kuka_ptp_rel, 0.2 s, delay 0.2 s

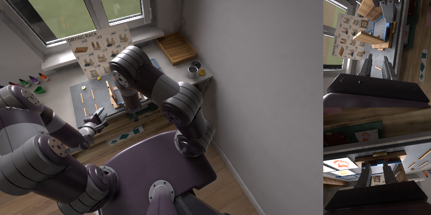R joints -32 30 31 113 33 -33 -5, 448 -19 90, 61 3 -79, -6 100 0, 34. L joints 14 29 43 123 -38 -74 92, 428 145 129, 77 -42 -47, -51 2 -86, 29. Torso joints 707. Base. Camera -1 -23 784, 42 -20 -88, -43 -90 0

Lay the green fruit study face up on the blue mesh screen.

R: PTP_REL {A1 11.92, A2 -1.90, A3 2.27, A4 2.32, A5 -15.37, A6 -4.76, A7 -4.01}
R: GRIP(18.6)
L: PTP_REL {A1 -13.87, A2 0.20, A3 -0.45, A4 -1.46, A5 10.24, A6 0.70, A7 0.80}
